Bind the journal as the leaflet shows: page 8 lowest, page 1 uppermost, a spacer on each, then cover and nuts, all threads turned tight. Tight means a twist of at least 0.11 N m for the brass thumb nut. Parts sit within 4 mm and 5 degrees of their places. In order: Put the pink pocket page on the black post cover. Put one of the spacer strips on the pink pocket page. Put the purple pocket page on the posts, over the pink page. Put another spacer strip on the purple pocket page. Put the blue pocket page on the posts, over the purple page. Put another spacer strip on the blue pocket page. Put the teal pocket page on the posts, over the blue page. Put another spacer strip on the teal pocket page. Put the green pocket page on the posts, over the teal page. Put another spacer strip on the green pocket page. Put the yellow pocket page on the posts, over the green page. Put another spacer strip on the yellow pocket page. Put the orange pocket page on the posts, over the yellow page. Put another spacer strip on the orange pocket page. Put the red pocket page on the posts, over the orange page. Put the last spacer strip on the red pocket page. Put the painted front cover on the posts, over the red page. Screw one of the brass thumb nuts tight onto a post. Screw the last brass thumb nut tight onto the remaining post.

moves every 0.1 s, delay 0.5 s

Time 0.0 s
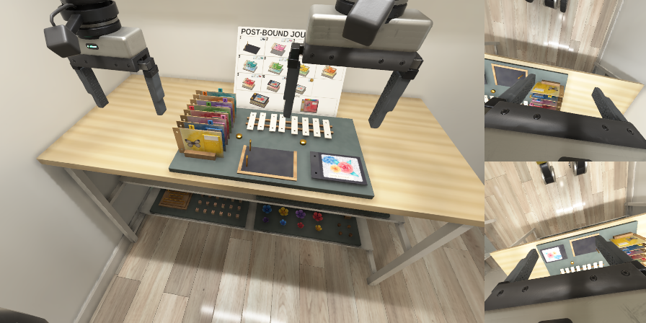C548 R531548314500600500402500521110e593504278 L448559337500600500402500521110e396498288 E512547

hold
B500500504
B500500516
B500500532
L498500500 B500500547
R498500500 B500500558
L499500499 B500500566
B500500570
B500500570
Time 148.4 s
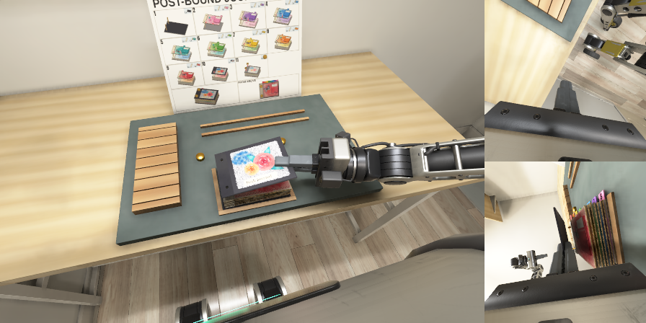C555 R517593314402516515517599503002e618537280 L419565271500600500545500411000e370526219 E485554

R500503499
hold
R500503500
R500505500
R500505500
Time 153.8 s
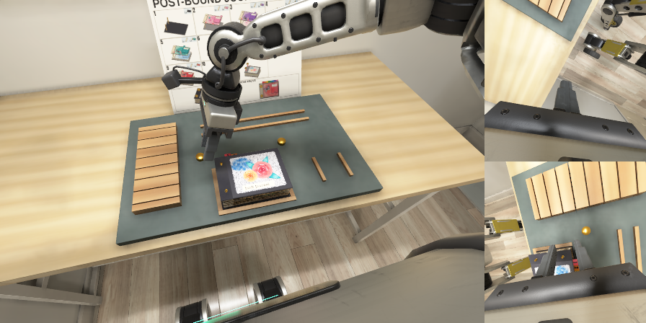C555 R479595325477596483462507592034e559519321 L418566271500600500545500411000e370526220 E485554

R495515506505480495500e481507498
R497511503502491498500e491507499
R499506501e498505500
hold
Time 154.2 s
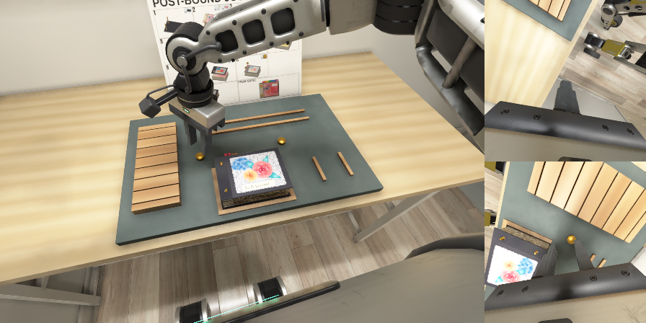C555 R474599331495600496415498552034e543519321 L418565271500600500545500411000e370525220 E485554

hold
hold
hold
R500507500
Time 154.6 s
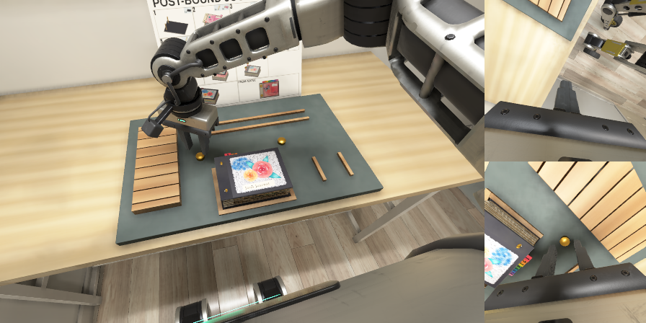C555 R473604333500600500406500534034e538522320 L418565271500600500545500411000e370525219 E485554

R501514500
R501518500
R500516500
R500510500
R500503500500500500466
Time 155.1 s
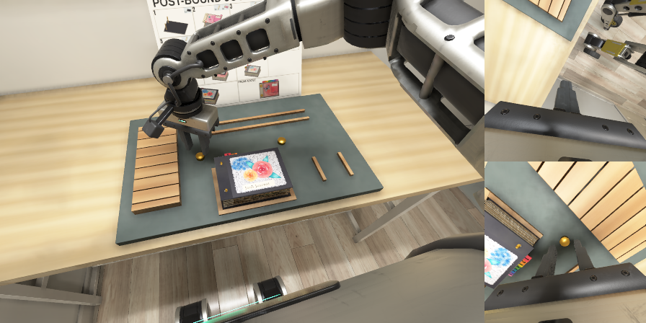C555 R473605333500600500406500535034e538523321 L418565271500600500545500411000e370525219 E485554

hold
hold
hold
R500498500
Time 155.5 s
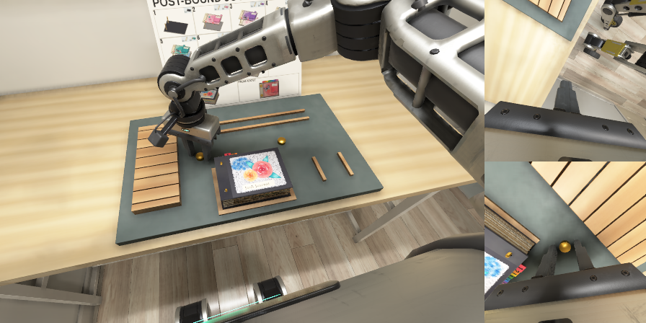C555 R473612333500600500406500535034e537527320 L418565271500600500545500411000e370525219 E485554

R501491499500496500500
R502482498500489500500
R505472496500474500500
R509467493500460500500
R513470489500452500500
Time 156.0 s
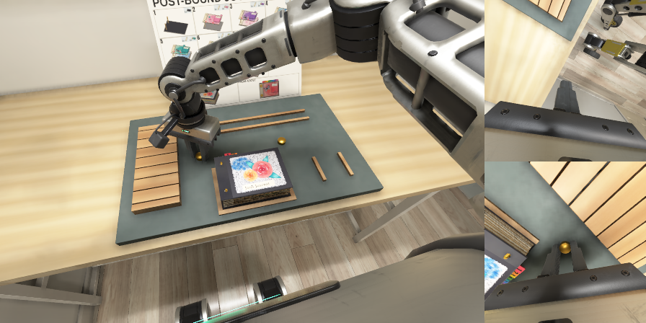C555 R473612333500600500406500535021e537526320 L418565271500600500545500411000e370525219 E485554

R517477486500449499500e520484500
R518485484500448499500e520489500
R519493483500448500500e520494500
R518501484499451500500
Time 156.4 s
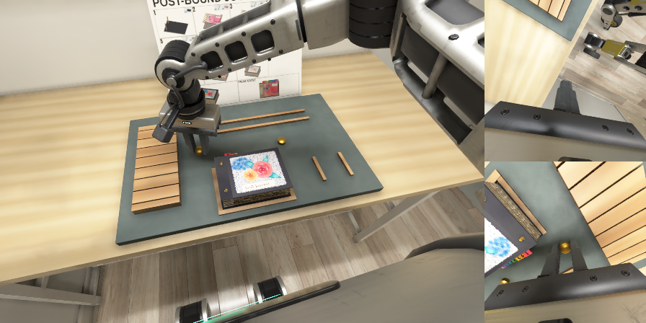C555 R475601331500600500400500499021e542520321 L418565271500600500545500411000e370525219 E485554

R516506486500457499500
R511508491500472499500
R506508495500486500500
hold
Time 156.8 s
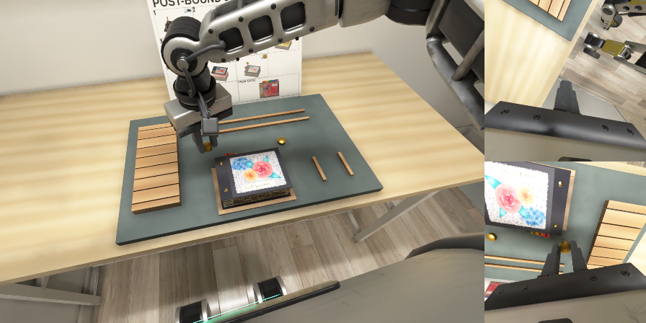C555 R483594324500600500429500430021e551516321 L418565271500600500545500411000e370525219 E485554

hold
R500500500
hold
hold
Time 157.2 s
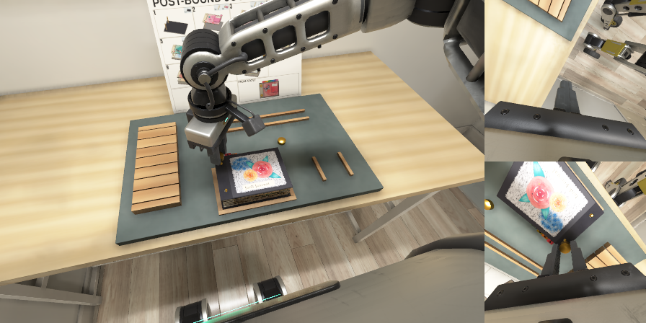C555 R487596320500600500466500406021e555517321 L418565271500600500545500411000e370525219 E485554

R500503500
R500505500
R500506500
R500506500
R500504500
R500503500499504500500
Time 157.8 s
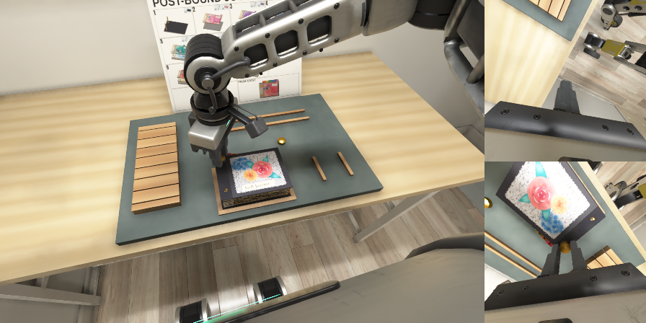C555 R488597320500600500466500406021e556518321 L418565271500600500545500411000e370525219 E485554

R500502500500524500500
R500502500500545500500e499498500
R500502500500556500500
R500502500500559500500
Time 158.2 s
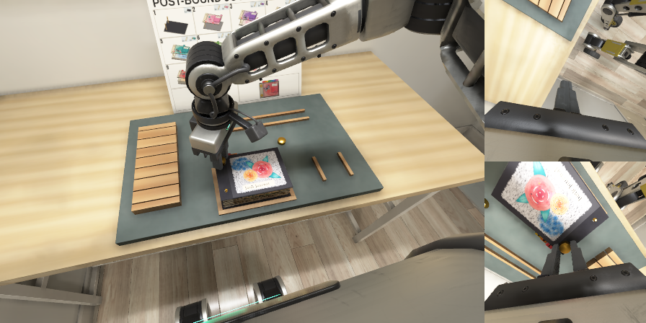C555 R488600320500600500466500406021e555519321 L418565271500600500545500411000e370525219 E485554

R500502500500559500500e497496499
R500502500500559500500
R500502500500559500500
R500502500500559500500
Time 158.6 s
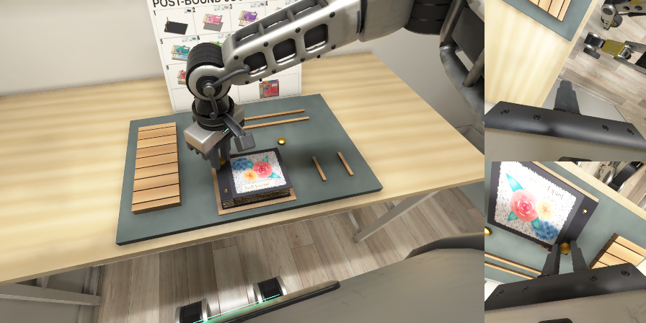C555 R488600320500600500422500437021e555519321 L418566271500600500545500411000e370525219 E485554

R500502500500558500500
R500502500500558501500e499497500
R500502500500559501500
R500502500500559500500e496494499
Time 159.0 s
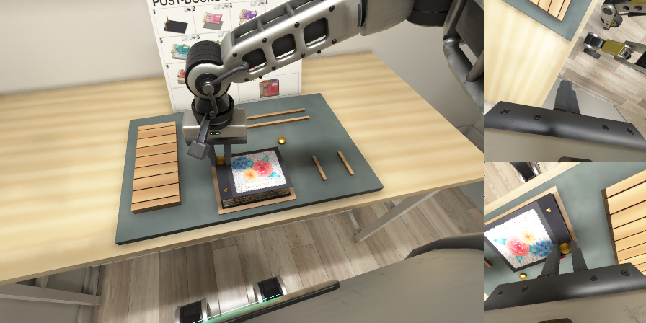C555 R488599320500600500402500518021e554516321 L418565271500600500545500411000e370525219 E485554

R500502500500559500500
R500502500500559500500
R500502500500558500500
R500502500500558500500
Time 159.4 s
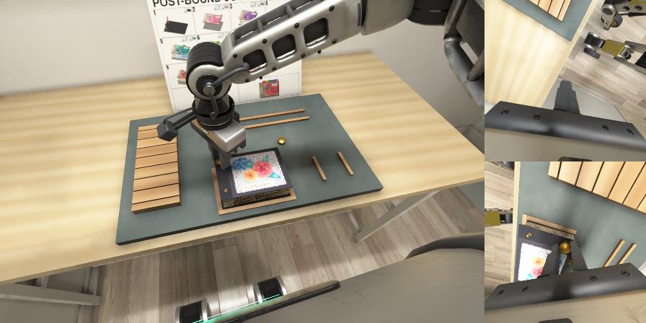C555 R488600320500600500450500587021e554516321 L418566271500600500545500411000e370525219 E485554

R500502500500559500500e496495499
R500502500500559500500
R500502500500558500500
R500502500500558500500e497495499
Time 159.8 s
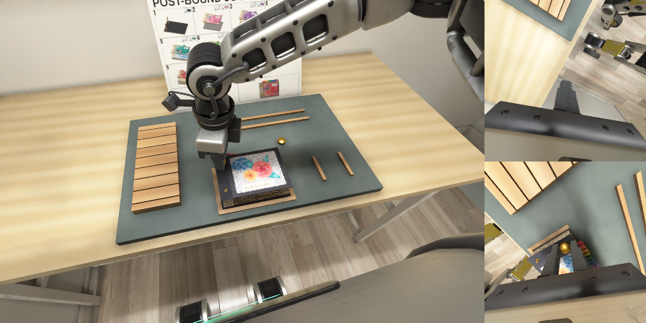C555 R488600320500600500533500594021e553514321 L418565271500600500545500411000e370525219 E485554

R500502500500559500500
R500502500500559500500
R500502500500558500500e495493498
R500502500500558500500
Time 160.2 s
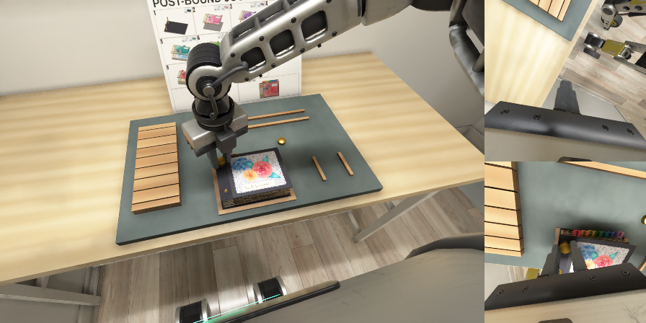C555 R488600320500600500593500536021e552512320 L418565271500600500545500411000e370525219 E485554

R500502500500559500500
R500502500500555500500
R500502500500535500500
hold
